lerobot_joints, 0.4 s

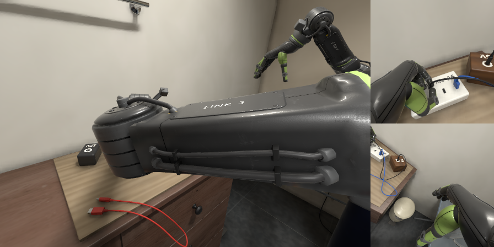R joints 70 67 -32 124 -104 103 -135, 414 -304 314, 0 0 -100, 100 0 0, 96, tips 15 -12 123, 21 106 124, 4 106 125, -13 107 122, -28 104 102. L joints 71 26 -79 59 -108 35 -137, 692 90 76, 5 -48 -87, -100 0 -6, 0, tips 17 -38 106, 19 -55 108, 6 -43 74, -10 -40 65, -22 -39 59. Torso joints 403. Base. Camera 125 431 378, 67 -64 -38, -67 -74 5
{"right_j1.pos": 69.7, "right_j2.pos": 67.0, "right_j3.pos": -31.8, "right_j4.pos": 124.4, "right_j5.pos": -104.4, "right_j6.pos": 103.2, "right_j7.pos": -134.9, "right_grip.pos": 100, "right_thumb_x.pos": 15.0, "right_thumb_y.pos": -12.0, "right_thumb_z.pos": 123.1, "right_index_x.pos": 21.1, "right_index_y.pos": 105.6, "right_index_z.pos": 124.2, "right_middle_x.pos": 4.0, "right_middle_y.pos": 106.3, "right_middle_z.pos": 125.3, "right_ring_x.pos": -12.5, "right_ring_y.pos": 106.7, "right_ring_z.pos": 121.6, "right_little_x.pos": -28.1, "right_little_y.pos": 104.3, "right_little_z.pos": 102.2, "left_j1.pos": 71.3, "left_j2.pos": 25.5, "left_j3.pos": -78.6, "left_j4.pos": 58.9, "left_j5.pos": -107.9, "left_j6.pos": 35.5, "left_j7.pos": -137.2, "left_grip.pos": 0, "left_thumb_x.pos": 17.5, "left_thumb_y.pos": -38.0, "left_thumb_z.pos": 106.5, "left_index_x.pos": 18.7, "left_index_y.pos": -55.0, "left_index_z.pos": 108.2, "left_middle_x.pos": 6.4, "left_middle_y.pos": -43.1, "left_middle_z.pos": 73.7, "left_ring_x.pos": -9.5, "left_ring_y.pos": -39.8, "left_ring_z.pos": 65.4, "left_little_x.pos": -21.5, "left_little_y.pos": -39.1, "left_little_z.pos": 59.1, "t1.pos": 403.2, "forward.pos": 0.0, "left.pos": 0.0, "turn_left.pos": 0.0}

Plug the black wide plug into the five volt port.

{"right_j1.pos": 69.7, "right_j2.pos": 66.9, "right_j3.pos": -31.8, "right_j4.pos": 124.3, "right_j5.pos": -104.5, "right_j6.pos": 103.2, "right_j7.pos": -134.9, "right_grip.pos": 100, "right_thumb_x.pos": 14.9, "right_thumb_y.pos": -12.0, "right_thumb_z.pos": 123.1, "right_index_x.pos": 21.1, "right_index_y.pos": 105.6, "right_index_z.pos": 124.3, "right_middle_x.pos": 3.9, "right_middle_y.pos": 106.3, "right_middle_z.pos": 125.3, "right_ring_x.pos": -12.6, "right_ring_y.pos": 106.7, "right_ring_z.pos": 121.6, "right_little_x.pos": -28.2, "right_little_y.pos": 104.3, "right_little_z.pos": 102.2, "left_j1.pos": 70.8, "left_j2.pos": 25.7, "left_j3.pos": -78.3, "left_j4.pos": 57.9, "left_j5.pos": -106.7, "left_j6.pos": 34.9, "left_j7.pos": -139.0, "left_grip.pos": 0, "left_thumb_x.pos": 18.5, "left_thumb_y.pos": -43.1, "left_thumb_z.pos": 103.5, "left_index_x.pos": 20.1, "left_index_y.pos": -46.3, "left_index_z.pos": 104.3, "left_middle_x.pos": 6.4, "left_middle_y.pos": -43.2, "left_middle_z.pos": 70.7, "left_ring_x.pos": -9.5, "left_ring_y.pos": -39.8, "left_ring_z.pos": 62.4, "left_little_x.pos": -20.5, "left_little_y.pos": -39.1, "left_little_z.pos": 56.1, "t1.pos": 403.2, "forward.pos": -0.1, "left.pos": 0.1, "turn_left.pos": 0.0}
